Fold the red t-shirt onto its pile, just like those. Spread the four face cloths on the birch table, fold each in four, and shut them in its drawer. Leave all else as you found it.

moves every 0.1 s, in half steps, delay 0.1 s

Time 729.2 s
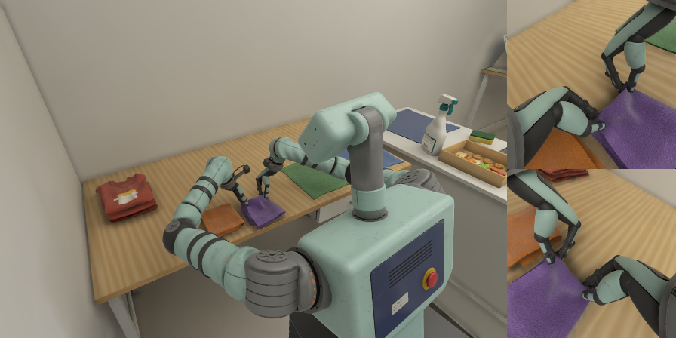C533 R503678470501583445436543564003t510532605i518545606m504550604e588652465 L485678460547583471521457412002t517472605i518457606m505458603e450639380

R488498526 L486498524
R489498519 L489498519
R493498510 L493496510
hold
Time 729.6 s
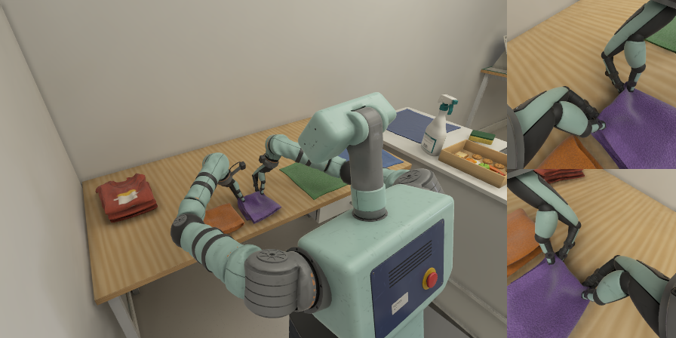C533 R499678476500583445436543564003t510532605i518545606m504550604e583650464 L481678466547583471521457412002t517472605i518457606m505458603e454638385

hold
hold
hold
R503494499t507534481 L501496498t501464482i497524487m499507497
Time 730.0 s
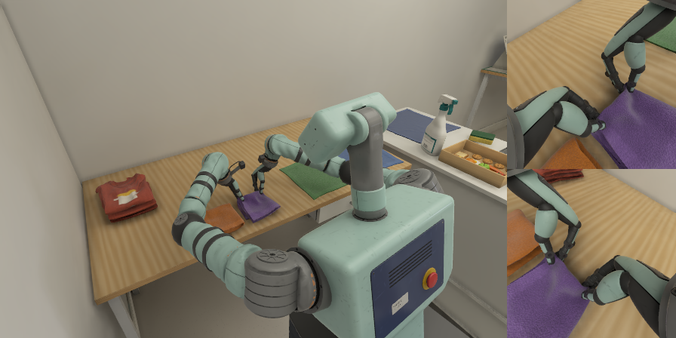C533 R499678477500583445436542564003t510532605i518545606m504550604e583650464 L481678467547583471521457412002t517472605i518457606m505458603e454638385

R502494501t506523489i498485493m499496498 L500494500t499475489i498513493m499500499
R502494501t503499498i499507500m499508500 Lt497498498i500492500m499486502
R502494501t503482500i500519499m499515501 L498494499t496515500i500478500m500478502
R502492501t504479500i500520499m500516501 L498494499t496519500
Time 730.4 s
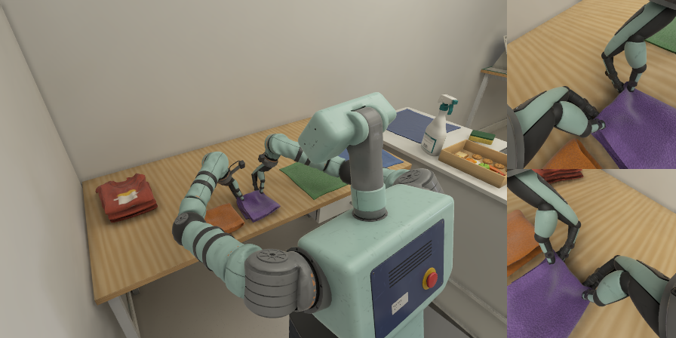C533 R499677477500583445436543564007t509531604i517549607m503554604e583650464 L481677467547583471521457412007t516471604i518452606m503451604e454637385

R500492500t503477500i500520497 L498494499t496520499i499479498m500484500
R500494500t501490500i500509499m500505500 L498494499t499509499i500491499m500493500
R500494500t500498500i500502500m500501500 L500494500t500502499i500497499
R500494500 L500494500i500502500
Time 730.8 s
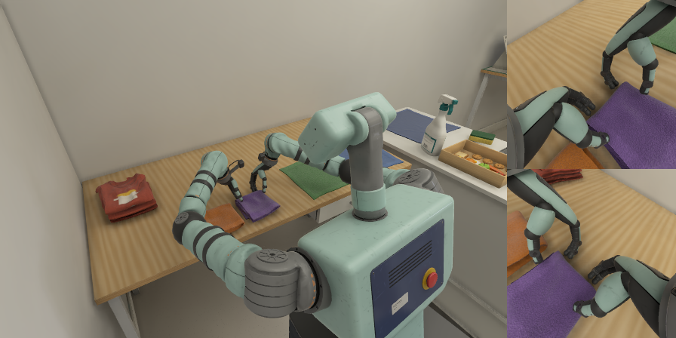C533 R499677478500583445436543564045t513510604i518568604m503567605e583649464 L480677467547583471521457412045t512490604i518432605m503433605e454637385

R502494501 L498494499t500498500
L499494497
R501496498
hold
hold
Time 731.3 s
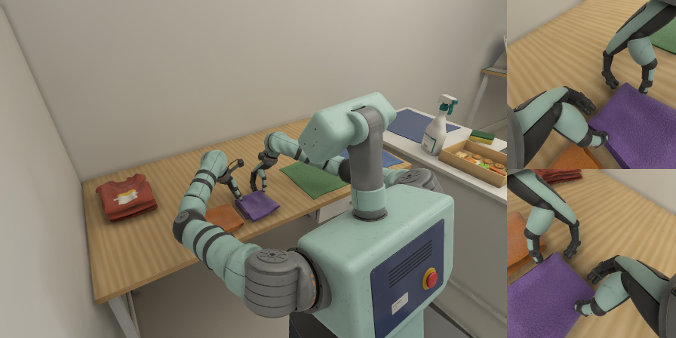C533 R499676478500583445436543564042t513512604i518567605m503567605e582649464 L480676468547583471521457412042t513488604i518434605m503433605e455637386

R501482503t500503500i500497500m500498500 L496480499t500498500i500502500m500503500
R502466508t500505500m500499500 L491464503t500496500m500501500
R503462509t501516498i500490499m500495500 L489460502t501485498i500509499m500505499
R506464509t500502500i500499500m500499500 L488464499t500497500i500502500m500501500
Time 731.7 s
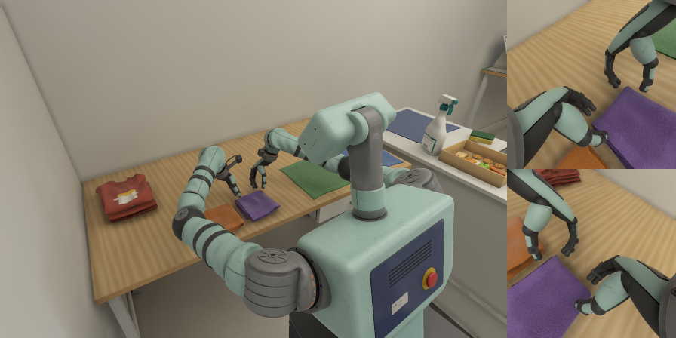C533 R499672480500583445436543564037t513515604i518564605m503566605e582646465 L478672468547583471521457412038t513486604i518435605m503435605e455634386

R510468507503500499500t500498500m500498500 L491468496t501487498i500509499m500506499
R513474506 L493474493501498503500t500506501i500497501m500500501
R516478506504500501500 L492478490503498507500
R518478505509500501500 L491478489506498509500
